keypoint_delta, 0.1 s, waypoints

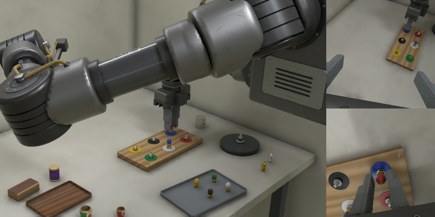R 47 722 1469, 0 100 0, 69 0 72, 21. L -189 528 1212, 28 61 74, 90 11 -43, 110. Base. Camera 771, 1 42 91, 100 -3 0

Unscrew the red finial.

R500502501490500513509500486 L499500501
